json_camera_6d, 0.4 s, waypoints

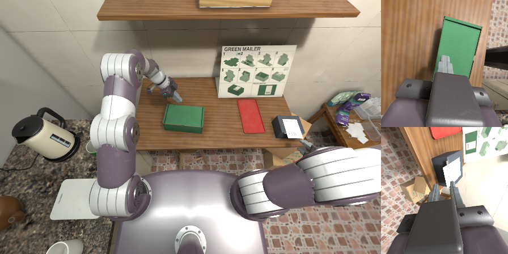R 528 87 732, 3 -41 91, 4 -91 -42, 28. L -62 -145 828, 50 48 72, -7 85 -52, 0. Base. Head 0 60. Camera 792, 0 -50 -87
{"right": {"position": [0.528, 0.087, 0.732], "rotation": [-0.999, -0.049, 0.014, 0.039, -0.909, -0.416], "gripper": 0.028}, "left": {"position": [-0.062, -0.145, 0.828], "rotation": [0.861, -0.207, -0.464, -0.073, 0.854, -0.515], "gripper": 0.000}, "base": [0.000, 0.000, 0.000], "head": [-0.001, 1.048]}

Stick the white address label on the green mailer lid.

{"right": {"position": [0.538, 0.061, 0.781], "rotation": [-1.000, -0.028, 0.003, 0.020, -0.771, -0.637], "gripper": 0.028}, "left": {"position": [-0.062, -0.145, 0.828], "rotation": [0.861, -0.207, -0.465, -0.073, 0.854, -0.516], "gripper": 0.000}, "base": [0.000, 0.000, 0.000], "head": [-0.001, 1.048]}
